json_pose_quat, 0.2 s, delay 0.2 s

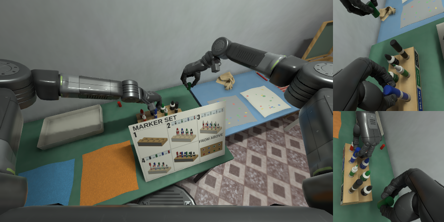R 585 -118 232, 0 0 -100, 26 97 1, 11, tips 14 33 124, 23 57 126, 6 61 125, -10 43 56, -22 42 51. L 494 61 140, 1 1 -100, -74 67 0, 11, tips 14 -32 124, 23 -57 125, 6 -59 124, -10 -43 56, -22 -41 51. Base. Head 0 52. Camera 67 0 675, 61 0 -79, 0 -100 0
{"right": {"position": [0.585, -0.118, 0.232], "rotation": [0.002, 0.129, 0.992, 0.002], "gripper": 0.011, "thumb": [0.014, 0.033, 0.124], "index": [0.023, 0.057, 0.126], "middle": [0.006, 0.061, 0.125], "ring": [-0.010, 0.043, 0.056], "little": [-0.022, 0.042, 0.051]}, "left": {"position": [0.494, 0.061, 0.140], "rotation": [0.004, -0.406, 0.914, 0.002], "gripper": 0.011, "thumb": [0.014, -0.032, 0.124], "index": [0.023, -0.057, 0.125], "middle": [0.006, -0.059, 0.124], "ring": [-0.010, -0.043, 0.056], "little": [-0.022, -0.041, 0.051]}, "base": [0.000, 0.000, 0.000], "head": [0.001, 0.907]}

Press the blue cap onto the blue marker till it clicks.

{"right": {"position": [0.586, -0.118, 0.232], "gripper": 0.000, "thumb": [0.016, 0.048, 0.119], "index": [0.022, 0.049, 0.123], "middle": [0.006, 0.053, 0.122], "ring": [-0.010, 0.043, 0.055], "little": [-0.021, 0.041, 0.051]}, "left": {"position": [0.492, 0.063, 0.131], "rotation": [0.002, -0.406, 0.914, 0.005], "gripper": 0.000, "thumb": [0.016, -0.047, 0.120], "index": [0.021, -0.049, 0.122], "middle": [0.006, -0.054, 0.122], "little": [-0.021, -0.041, 0.052]}}
